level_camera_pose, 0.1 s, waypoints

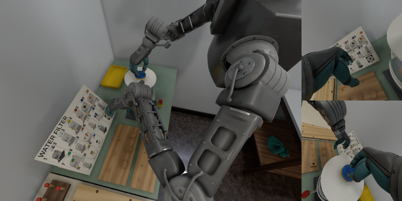R -37 495 514, 1 100 -1, -84 1 -55, 12, tips 16 32 124, 21 59 125, 4 58 125, -13 55 122. L -134 605 345, 0 100 0, 99 0 -10, 60, tips 15 -9 125, 21 -84 125, 4 -84 125, -12 -85 122. Base. Camera 1638, 3 82 57, 100 -3 0
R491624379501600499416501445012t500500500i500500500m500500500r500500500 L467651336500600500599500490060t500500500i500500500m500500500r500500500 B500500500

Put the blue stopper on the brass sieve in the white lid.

R490624379501600501417501445000t501516495i499492497m500495498 L467651336501600501599499489061t500501500m500499500
